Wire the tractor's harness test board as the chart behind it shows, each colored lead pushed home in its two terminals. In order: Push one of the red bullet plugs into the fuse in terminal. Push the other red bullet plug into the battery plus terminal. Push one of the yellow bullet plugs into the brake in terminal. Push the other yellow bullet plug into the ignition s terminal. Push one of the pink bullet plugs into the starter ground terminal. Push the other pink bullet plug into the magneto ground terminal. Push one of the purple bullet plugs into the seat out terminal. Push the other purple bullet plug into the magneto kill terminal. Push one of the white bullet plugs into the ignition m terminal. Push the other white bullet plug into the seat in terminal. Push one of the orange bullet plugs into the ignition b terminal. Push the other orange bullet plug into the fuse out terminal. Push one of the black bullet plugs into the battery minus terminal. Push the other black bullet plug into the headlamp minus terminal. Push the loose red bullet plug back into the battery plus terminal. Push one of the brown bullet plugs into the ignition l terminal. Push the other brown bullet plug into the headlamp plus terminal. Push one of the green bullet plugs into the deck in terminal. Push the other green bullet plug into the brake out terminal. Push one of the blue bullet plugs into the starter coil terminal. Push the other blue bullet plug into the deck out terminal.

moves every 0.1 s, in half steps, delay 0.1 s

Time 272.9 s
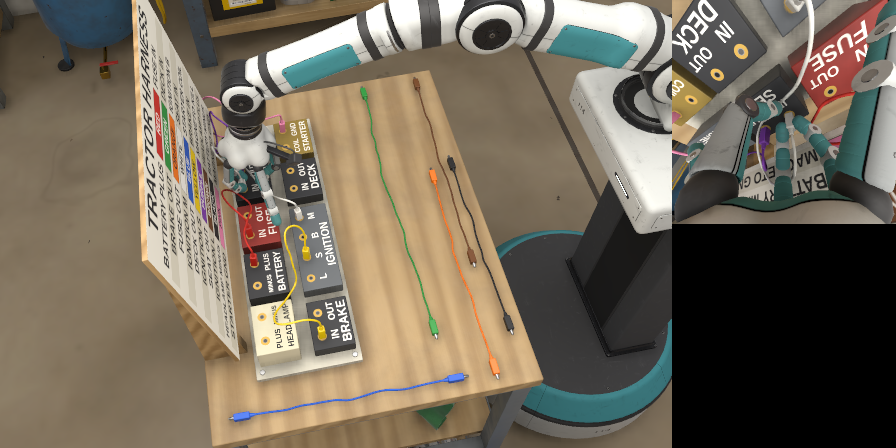C557 R443770455490600498402490481019t500483646i613463629m511516647r489511646l387463629e546677462

Rm480500494r519502494
hold
Rr519503495
Rm479499493
Rr519504495
R505504504
R503496505m479498493r519504495
R502494503r519504495
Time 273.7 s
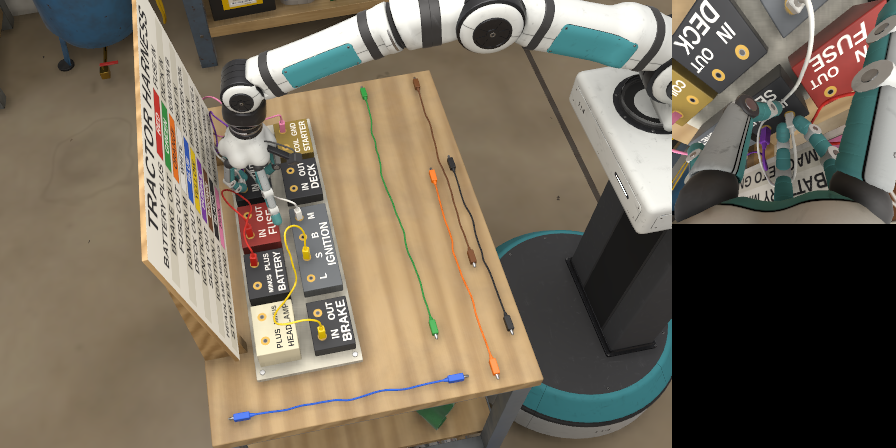C557 R443769455491600498402491481021t500483646i613463629m511517648r490513647l387463629e546677462

R502492503m479496492
Rm478495491r519504494
Rm478494490
Rm478493489
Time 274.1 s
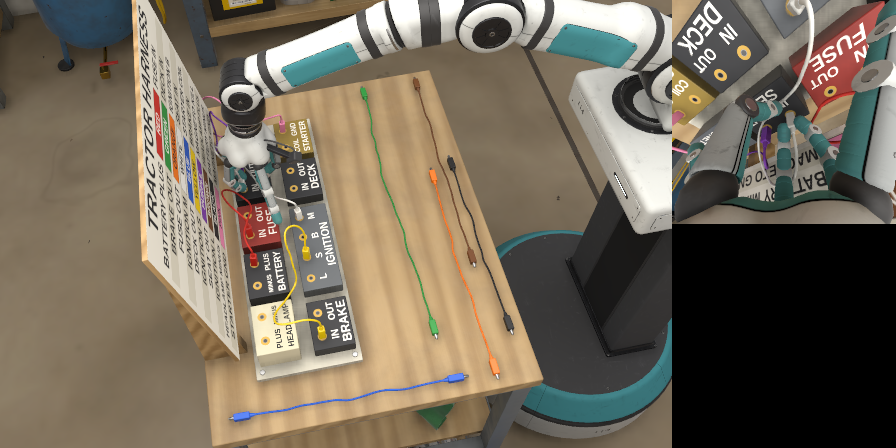C557 R443769455492600498402491481022t500483646i613463629m512518649r489515647l387463629e546677462

Rm478492489
R502496503t500498500m479493488r519503493
R508502504t500495501m481496489r516506494
R515506504t500492500m484499489r514510493
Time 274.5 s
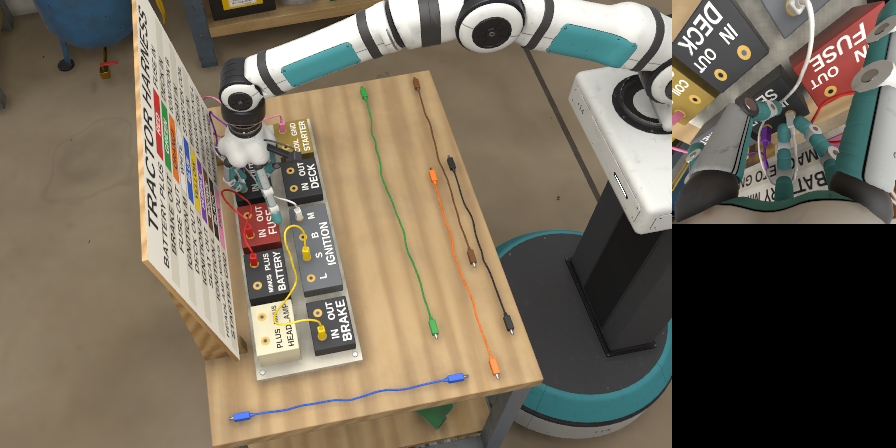C557 R444769455491600498402491481024t500481646i613463629m511518648r489516647l387463629e547676462

R515506504t500490500m487503490r511513494
R512504504t500489500m491505492r508515495
R509502503t500488500m494507493r505516495
R509500503t500490500m495508495r504516496
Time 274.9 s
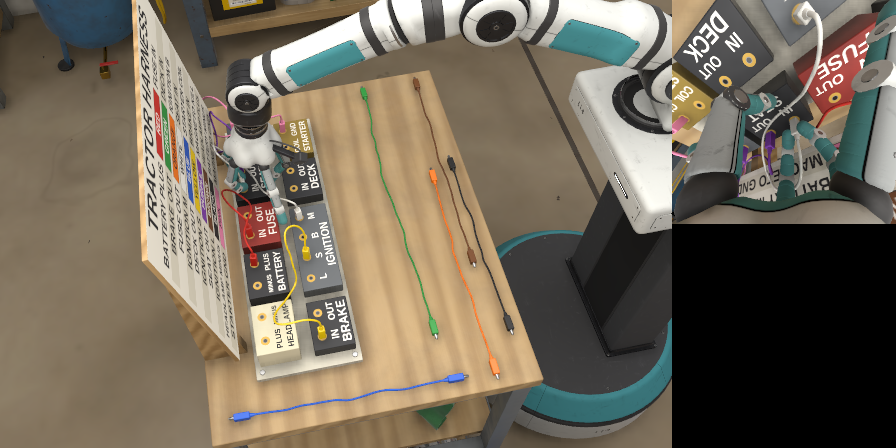C557 R446771456491600498402491481050t500466647i613463629m512529643r489532643l387463629e548674463

R509498503t500494500m495507496r502513498
R509496503m496505498r501509500
R509496503m498503500r499505501
R509498503m499501501r499502502
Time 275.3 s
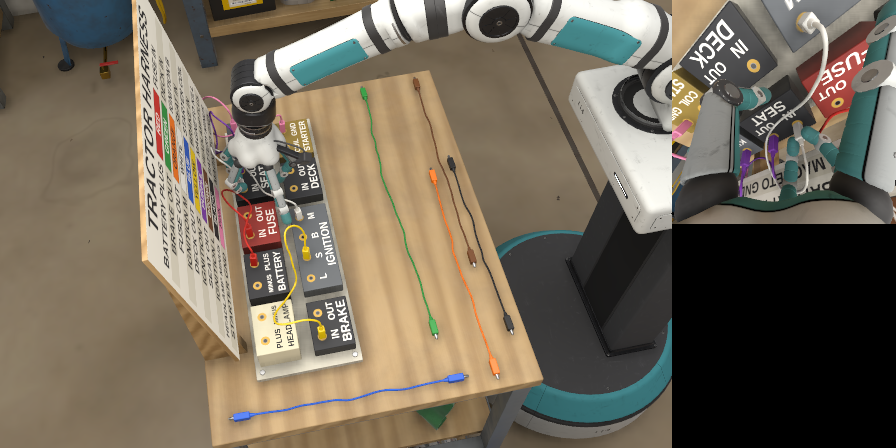C557 R448771456491600499402491481063t500462647i613463629m512535642r487541643l387463629e549671463

R509500503m501500502r498499502
R509500503m502499502r498497502
Rm503498502r496494502
R506500501m507496503r495492502
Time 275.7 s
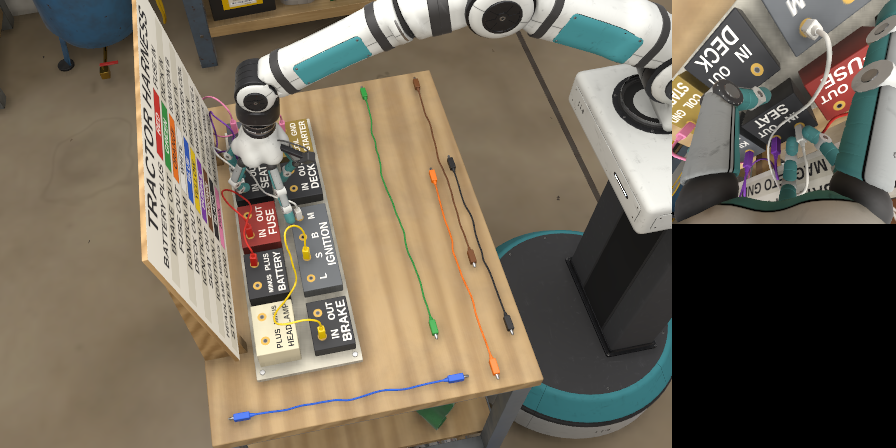C557 R449771457491600498402491481063t500462647i613463629m514535644r484539645l387463629e549670463

Rm507496502r494492501
Rm506497502r495494501
R504494502
R507488503m501499500
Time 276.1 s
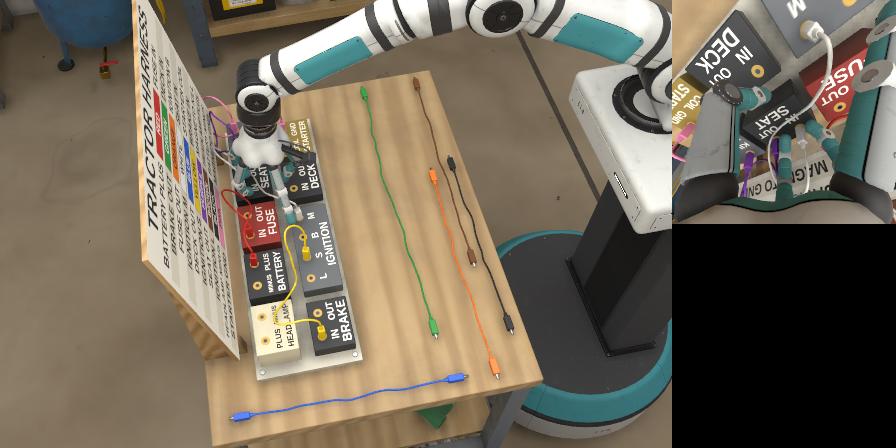C557 R450771457491600498402491481061t500462647i613463629m522531647r478531647l387463629e550669463

R507478503
R504470502
R504478502
hold
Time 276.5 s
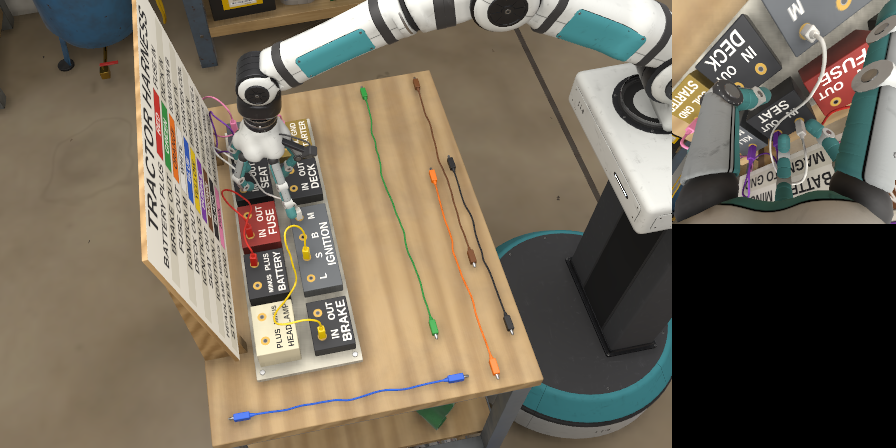C557 R450766457491600498402491481060t500462647i613463629m522530646r477531647l387463629e551667463

hold
hold
R502476499501510494500t500502500m499499500r501498500
R507452496502520489500t500505500m497496500r503495500
R517436486500526486500t500505500
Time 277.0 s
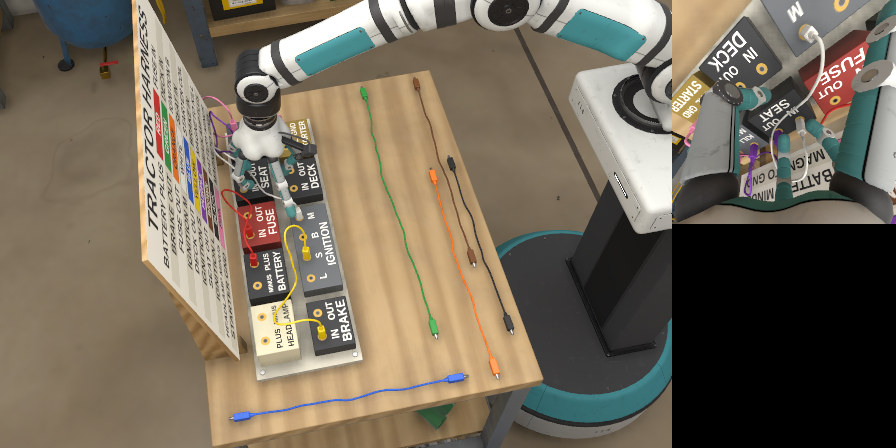C557 R450763457494600499401494486059t500463647i613463629m522530646r478530647l387463629e551667463

R532430476500528486500t500505500m497496500r504496500
R551434461500528483500t500505500m497496500r504496500
R566448448500528483500t500505500m497496500r503496500
R576468441499528484500t500504499i499500501m498497499r502496499
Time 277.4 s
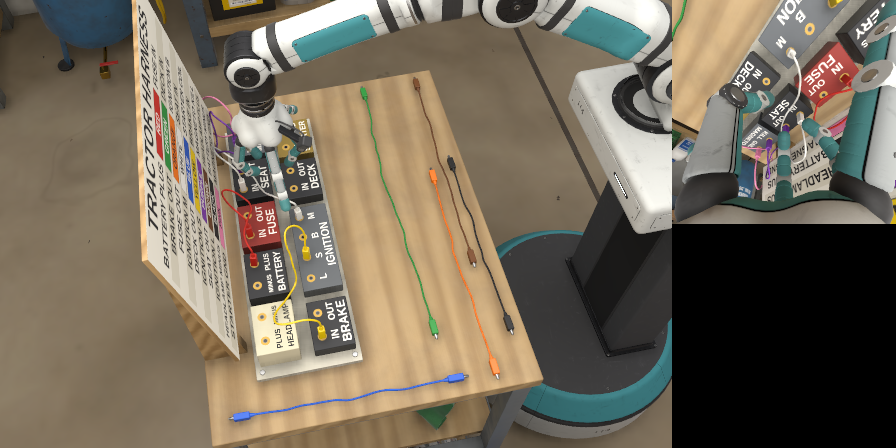C557 R461748448507600500401507510044t500470647i613463629m518525647r482525647l387463629e555660459

R581482438496528483500t500512495i497501503m494491496r507490495l504501504
R582494435496528483500t500501500i499500500m500499500r501498500l500501500
R581504438496528483500t500498501r499501501l500500499
R581510438493528483500i502500498m502503502
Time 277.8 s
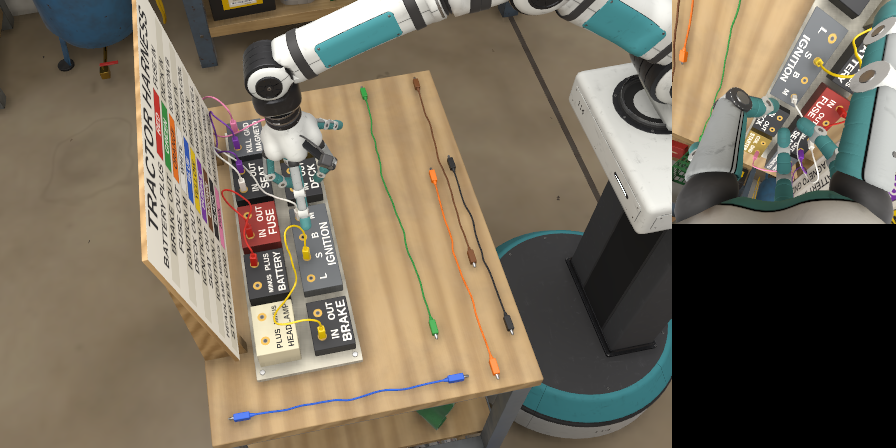C557 R477746435517599496406517528032t500476645i611464631m515520645r486519645l389464631e563652455

R581514438492528484500i504499496l496498496
R580518439493528486500i504499496l496499496
R581520441493528486500
R579522442490528485500i504499496
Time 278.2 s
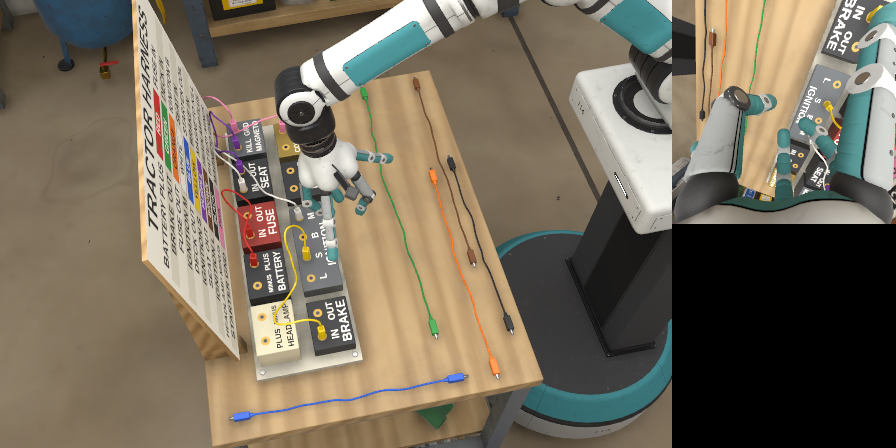C557 R495750421526596486416529546039t500472646i610464632m516522646r484522647l389464631e569646452

R579524442488528486500i504499496l498499498
R579526442488528486500l498499498
R578526440489528488500
R578528440488528489500l497499497
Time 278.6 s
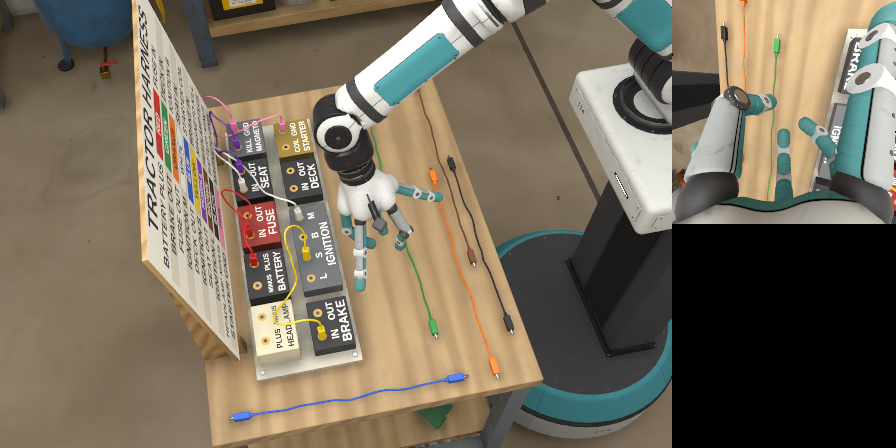C557 R512756407531591473432541560040t500472646i610464632m516522646r483522647l390464632e574642449

R579528442488528489500
R577528443486528490500
R576530441486528490500l497499497
R576534441486528490500
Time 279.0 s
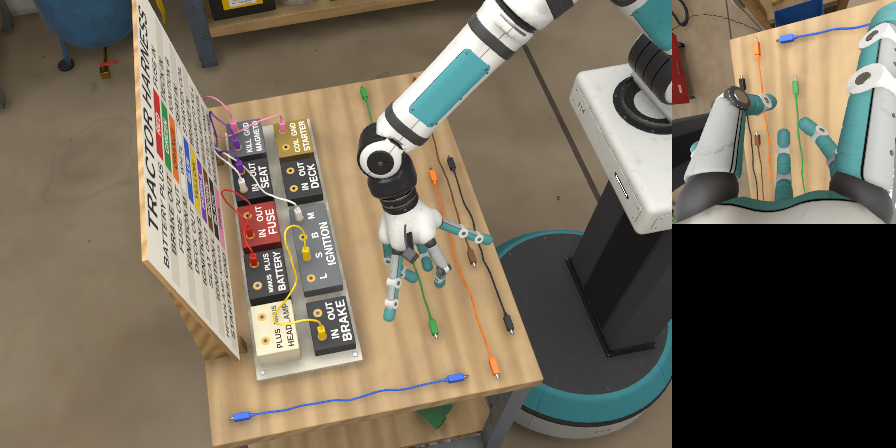C557 R529762392530586459450551569040t500472646i610464632m516522646r483522647l389464631e579639446

R576536441484528491500
R575540442484528494500
R570542443484528494500
R557542452482528495500
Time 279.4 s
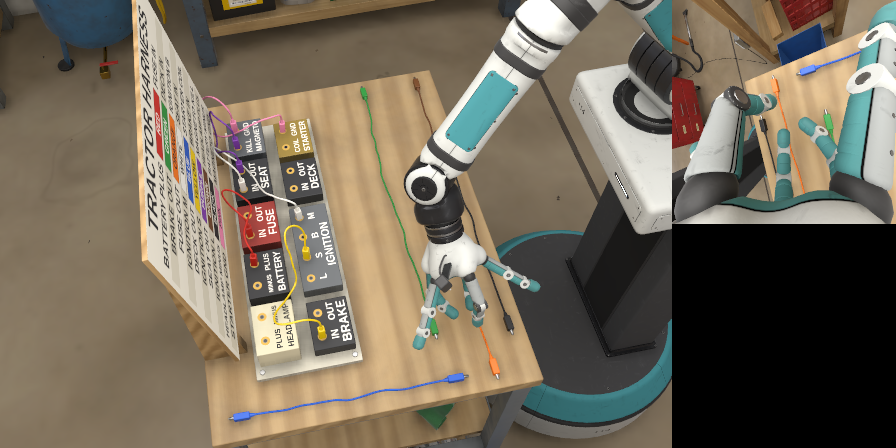C557 R545771378525579444469562572040t500472646i610464632m516522646r483522647l389464631e582639441

R541542465483528497500
R525532480486522497500
R513520491490516500500
R505510497
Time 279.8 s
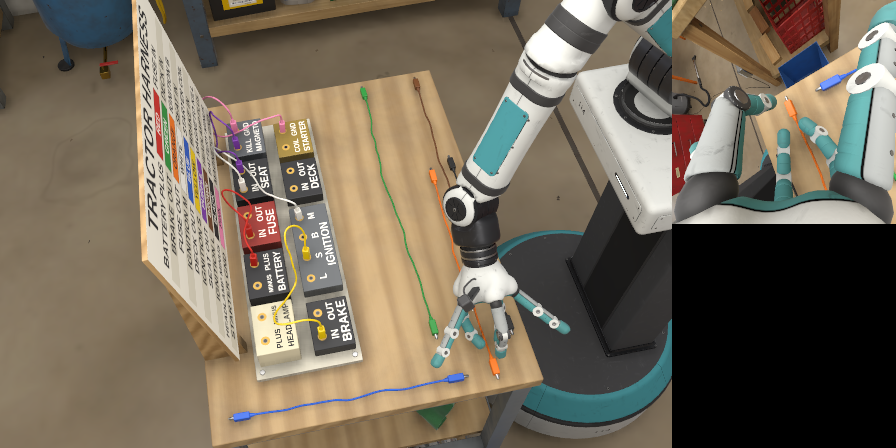C557 R553780370515571432485570570040t500472646i610464632m516522646r483522647l389464631e580642436

R503504501497502499500
hold
R501498502500500500500
hold
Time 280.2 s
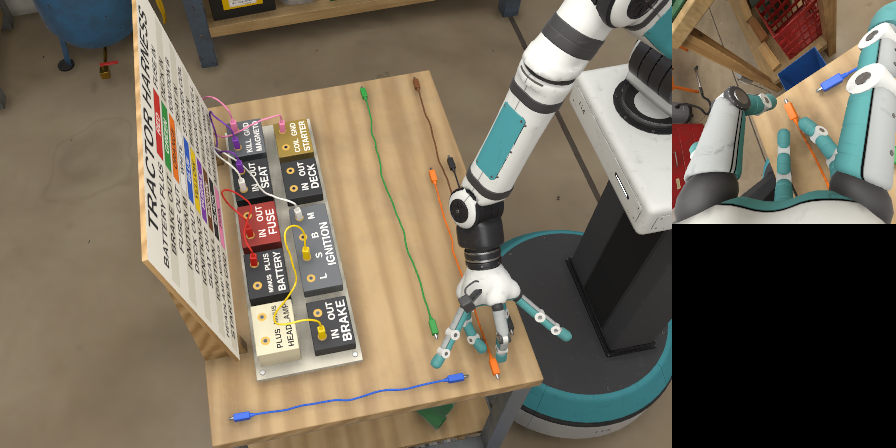C557 R553780370514571431486571569040t500472646i610464632m516522646r483522647l389464631e579643436

R501498502
hold
hold
R501498504
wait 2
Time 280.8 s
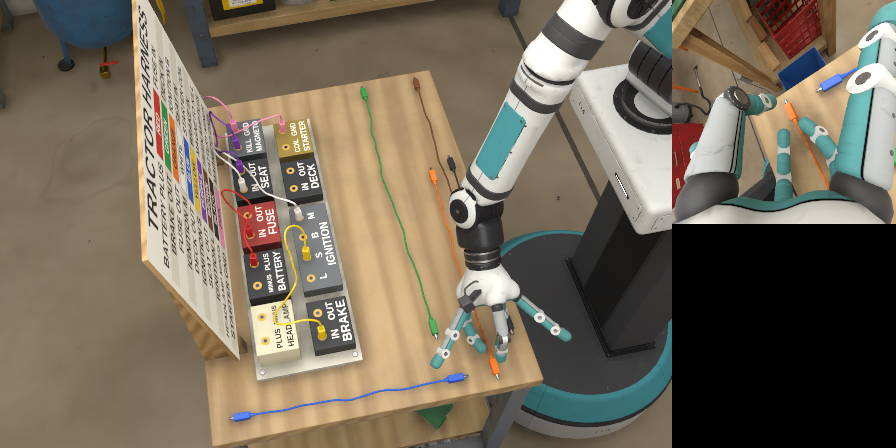C557 R553780370514571431486571569040t500472646i610464632m516522646r483522647l389464631e579643436

hold
R504508495500502500500
R505518487
R505520482501504502500
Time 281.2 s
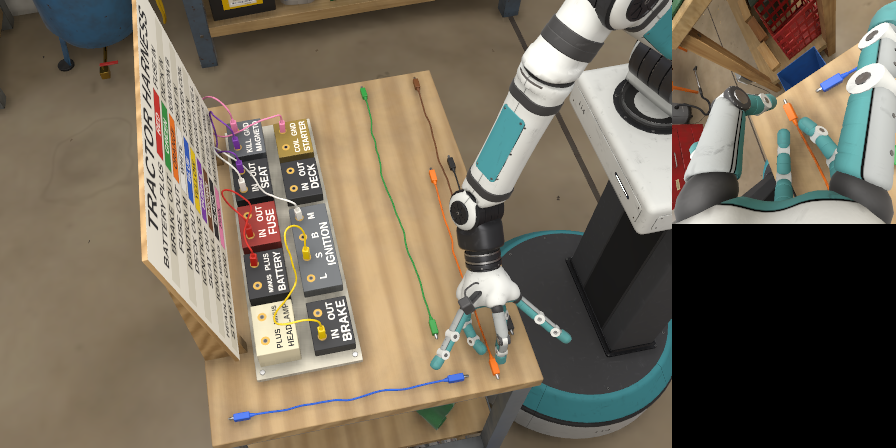C557 R553783368514571431487570570040t500472646i610464632m516522646r483522647l389464631e578644434

R506516484
R504512492500502500500
R502508499
R499504503
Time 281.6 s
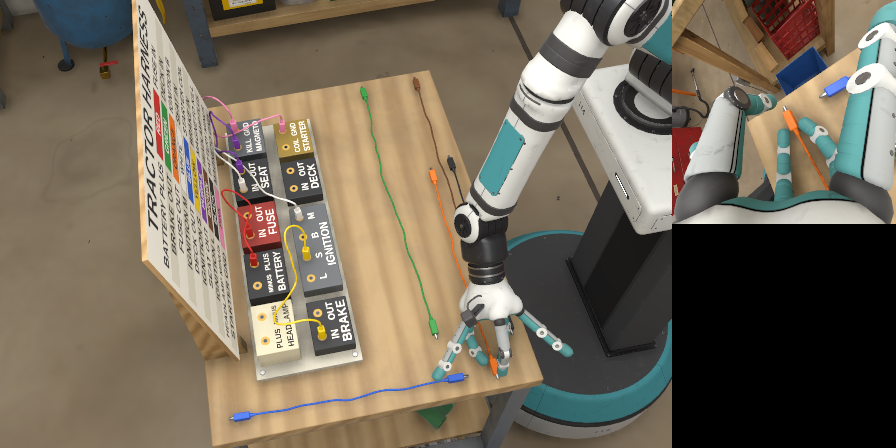C557 R554786366513571431487570570038t500472646i610464632m516521646r483521646l389464631e577646432

Rr500502500
Rm501502501
Rm501503501r501504501
Rt500501500i503499497m500501501r502502501l498499498
R501502502t500504500m498498501r503499501
R501506502r503498501
R503506501t500504500m498498501r503498501
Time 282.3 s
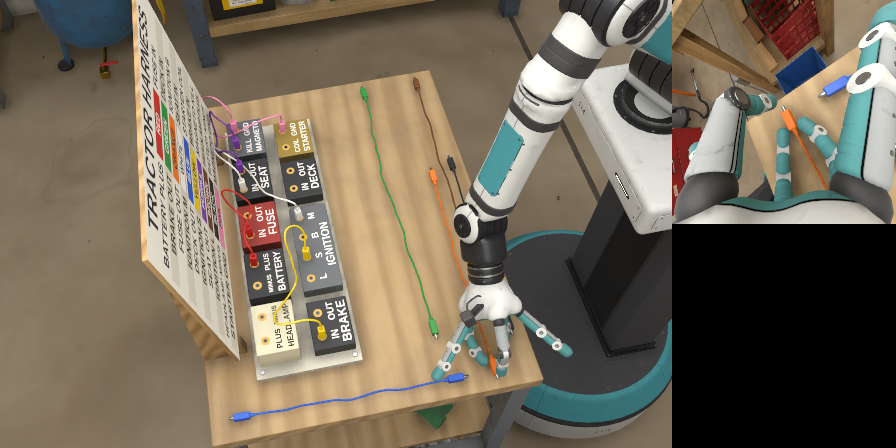C557 R554786366512571431487570570033t500474646i610464631m515519646r485519646l388463630e577647431

R503506501t500504500m497498501r503498501
Rt500504500i502499498
Rt500503499m498501500r502501500l501500500
Rt500510495i499500500m494496496r506496496l503501503
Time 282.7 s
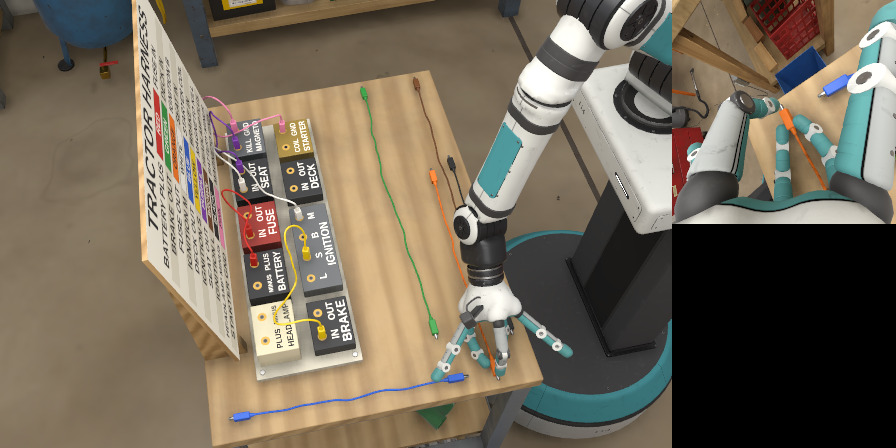C557 R554787366512571431487570570023t500479646i611464631m513514646r487514646l387463629e577647431

Rt500516490i496501503m491491492r510490492l506502505
Rt500513492i494502505r509491493l507502506
Rt500509495i495502504m490492494r510492494l507503506
Rt500502499i497501502l506502505
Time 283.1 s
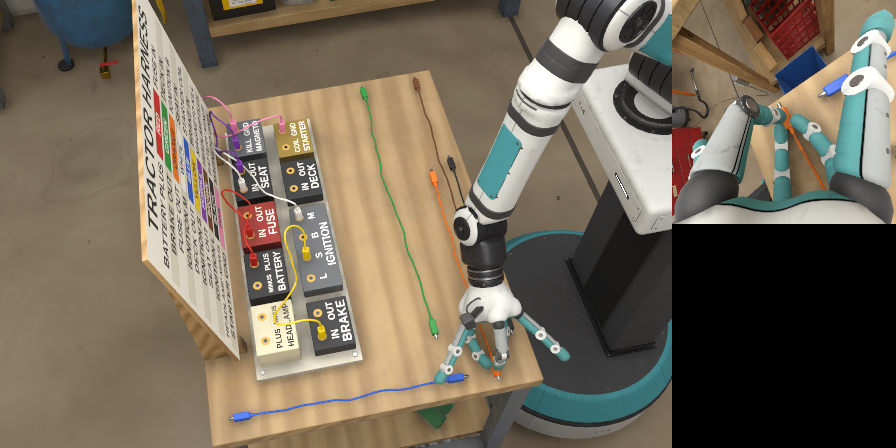C557 R554787366512571431487570570006t500494637i602467638m512507642r488507642l395465636e576648431

Ri498501501m491496496
Rt500495504i499500500m494501499r507501499l504501503
Rt500494504r506502499
Rt500494504m495503500r505503500
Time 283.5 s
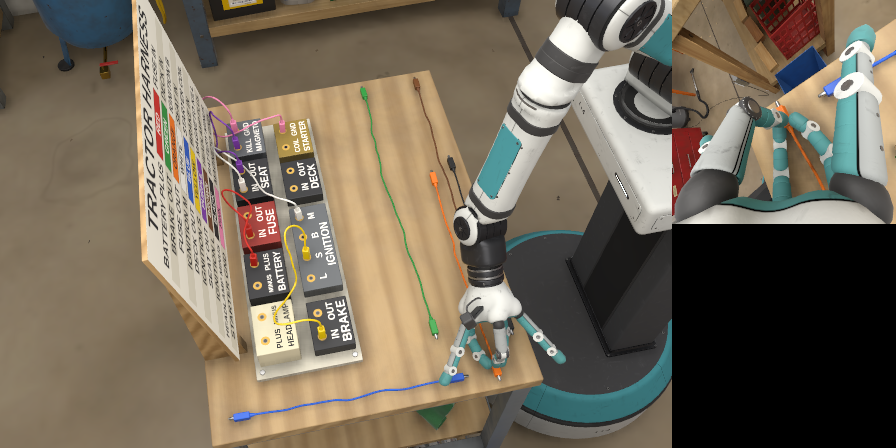C557 R554787366512571431487570570007t500493639i596469643m512507642r488506643l399467639e576648431

Rt500489507i515495489m502509505r498509505l491497492
Ri516495488m502510505r498510505l490497492
Ri513496490m500509504r500509504
Rt500498501i507498494m499508503r501508502l493498494
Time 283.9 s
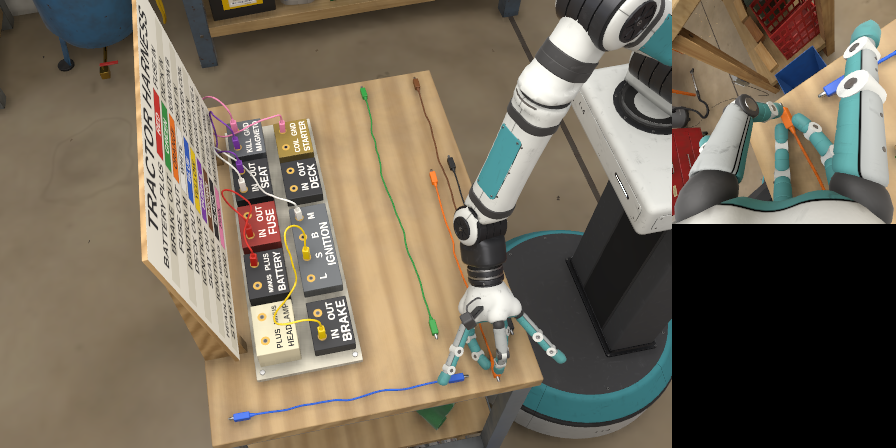C557 R554787366512571431487570570021t500482646i606465635m513513646r487513646l395466636e577647431

Ri504499496m498508502r502508502
Ri504499496m498508502r502508502
Rl496499496
Rm498508502r503508502
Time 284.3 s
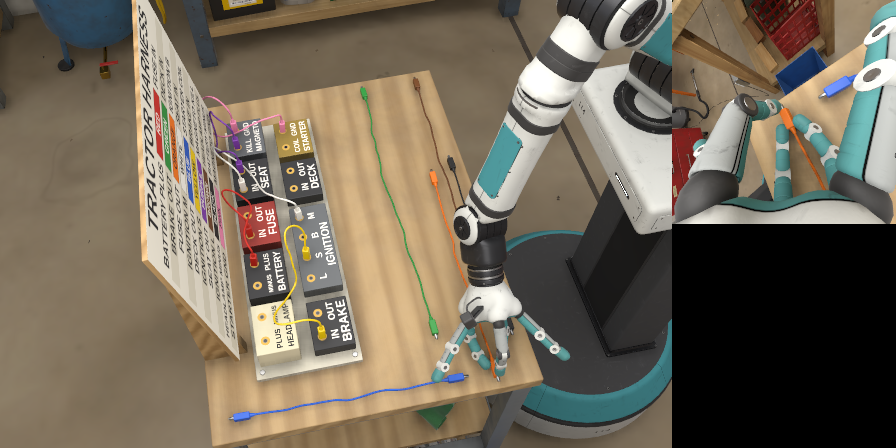C557 R554787366512571431487570570023t500481647i611464630m513515647r487514647l392465634e577647431

hold
Rm497508502l498499498
Rt500501500m498505501r503505501l495498496
R502500506t500504499i499500501m497499499r504499499
R502496506t500507497i496501504m495495497r506495497l498499498
R502488503t500501500i501500500m498499500r502500500l498499498
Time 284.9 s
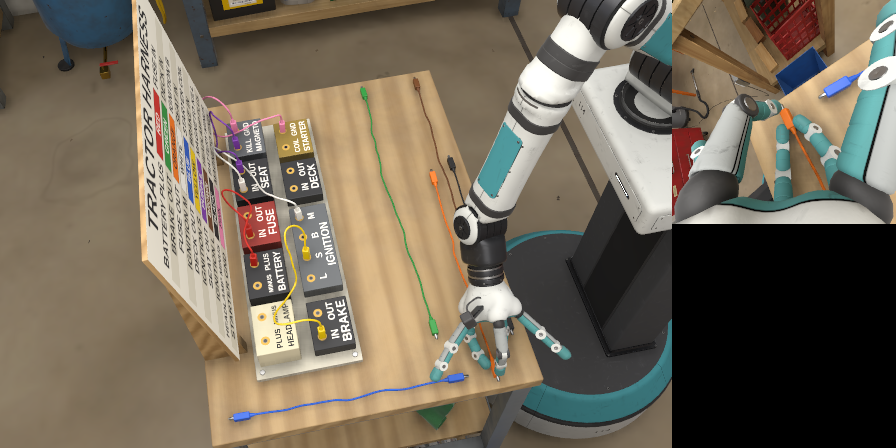C557 R554787366512571431487570570021t500483646i612464629m512515647r488515647l389464631e577647431

R501480502t500498501i501500499m497500500r502500500
R501474502r503501500
R501468502
R503468501i503499497m496500499r504500499
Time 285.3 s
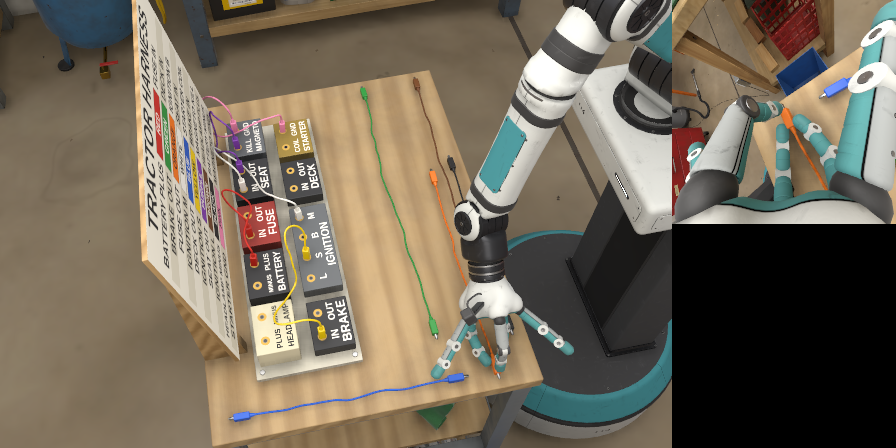C557 R554782366512571431487570570021t500483647i610464632m512515647r487514647l388463630e580643433

R503468501
R502474503m495499499r505500499
R499482503
R501490502m495499498r505500498
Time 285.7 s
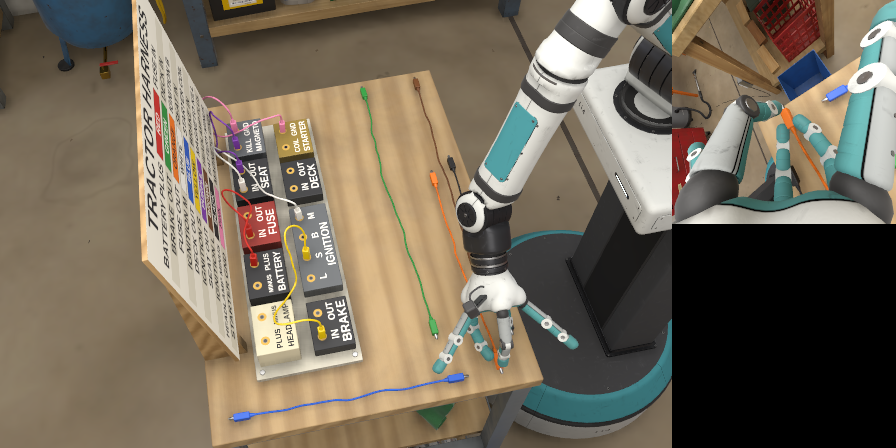C557 R554777366512571431487570570021t500483647i611464631m512515648r488515647l388463630e583640436

R501492502m494499498r506499498
hold
Rm494499498r506499498
hold
